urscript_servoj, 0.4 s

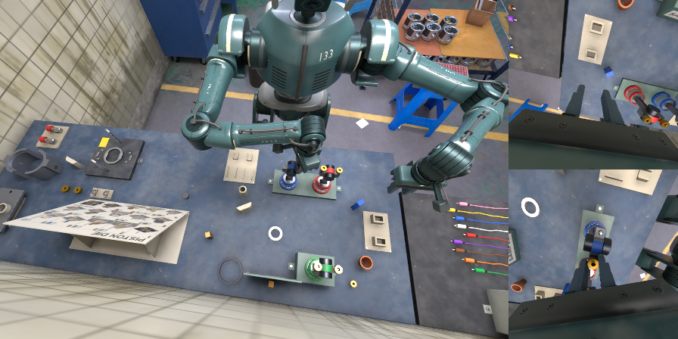R joints 85 10 -83 106 87 -97 161, 351 34 998, 0 0 -100, -91 -41 0, 19. L joints 83 66 -73 109 91 -102 42, 420 322 1033, -1 1 -100, -1 -100 -1, 32. Torso joints 419. Base. Camera 692 -55 1697, -41 -8 -91, -12 99 -4
servoj([1.4848, 0.1794, -1.4491, 1.8450, 1.5199, -1.6946, 2.8095]) # right
rq_move(211) # right
servoj([1.4520, 1.1541, -1.2726, 1.9058, 1.5869, -1.7814, 0.7363]) # left
rq_move(182) # left
set_torso([0.419])
set_base([0.000, 0.000, 0.0000])

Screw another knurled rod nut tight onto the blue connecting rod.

rq_move(176) # right
set_base([0.000, 0.000, -0.0001])
